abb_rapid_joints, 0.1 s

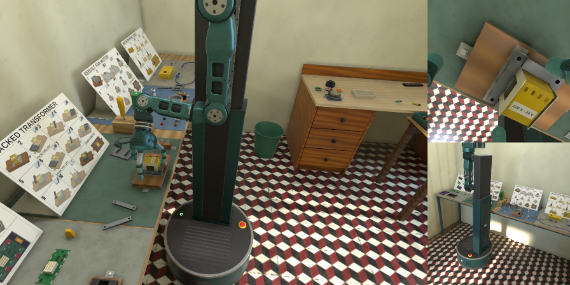R joints 89 -8 104 42 -97 91, 163 -244 889, 4 0 -100, -100 -8 -4, 117, tips 0 -73 153, 55 32 153, -55 32 153. Torso joints 835. Base. Camera 843 117 1573, -78 -11 -61, -17 98 4
MoveAbsJ [89.1,-8.3,103.9,42.3,-96.6,90.8], vmax, fine, tool0;
g_MoveTo 117.1;
Set_thumb [0.0,-72.8,152.8];
Set_index [55.5,32.0,153.1];
Set_middle [-55.1,31.8,153.4];
Set_torso [834.8];
Set_base [0.0,0.0,0.0];

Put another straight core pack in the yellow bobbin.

MoveAbsJ [77.3,-5.9,105.2,40.6,-89.5,104.6], vmax, fine, tool0;
g_MoveTo 122.5;
Set_thumb [0.0,-69.8,151.8];
Set_index [59.7,34.7,152.9];
Set_middle [-59.7,34.7,153.2];
